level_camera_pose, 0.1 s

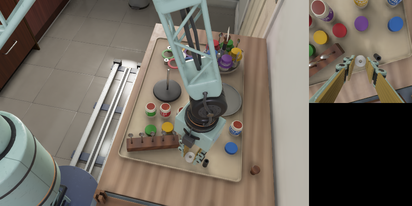R 127 809 355, 1 100 0, 79 -1 -62, 35. Camera 1684, 0 81 58, 100 0 0
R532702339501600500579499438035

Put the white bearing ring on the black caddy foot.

R532694342500600500579500438026
